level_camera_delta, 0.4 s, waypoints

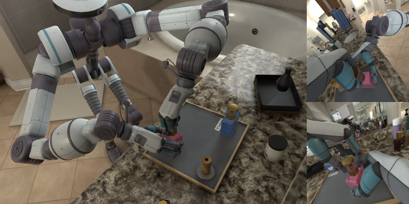R -8 749 569, 65 61 46, 57 0 -82, 67, tips 21 14 153, 30 100 154, 5 101 154. L -4 689 572, -1 100 -2, 52 3 86, 16, tips 20 -33 153, 23 -82 154, 9 -56 79. Camera 809, -7 69 72, 99 10 0

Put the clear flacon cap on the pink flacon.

R500501499500500500501t500499500i500501500m500501500 L501499499501500500501t500501500i499500500m500500500
